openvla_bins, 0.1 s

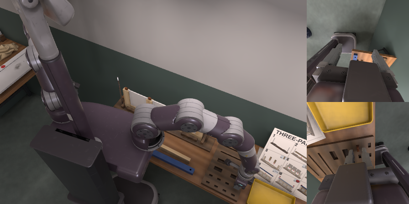R 414 404 1213, 2 62 78, -49 69 -54, 26. L -474 -22 1399, 2 63 78, 49 -68 54, 94. Base. Camera 1276, -2 -62 -78

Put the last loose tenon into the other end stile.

128 130 130 128 128 129 71 128 128 128 128 128 128 255 128 128 128
